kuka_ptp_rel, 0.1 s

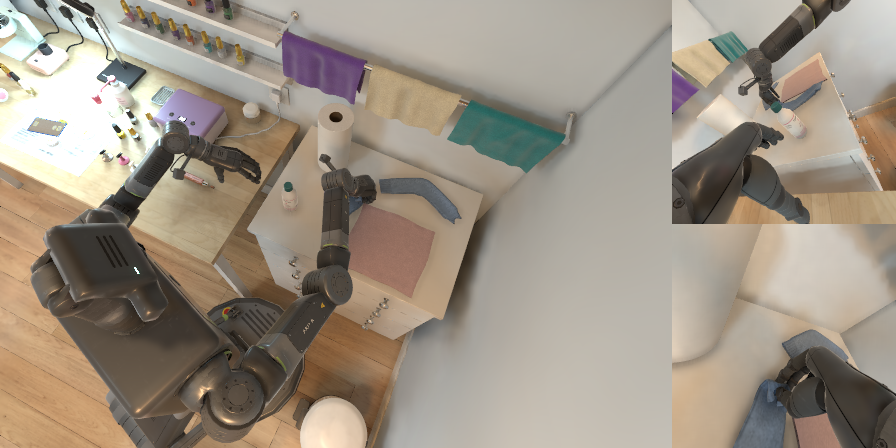R joints 65 -6 -60 43 16 -71 63, 657 4 344, 0 0 -100, 96 -27 0, 0, tips 16 46 121, 23 59 125, 4 57 125, -12 53 122, -27 55 109. L joints 7 38 13 120 73 -86 -30, 392 280 431, 11 -14 -98, -63 75 -18, 96, tips 15 12 123, 21 -106 124, 4 -106 125, -13 -107 122, -28 -104 102. Torso joints 296. Base. Camera 148 -302 1397, 33 25 -91, 69 -73 5

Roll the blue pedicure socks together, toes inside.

R: PTP_REL {A1 0.13, A2 -0.43, A3 -0.22, A4 -0.57, A5 -0.36, A6 -0.40, A7 1.22}
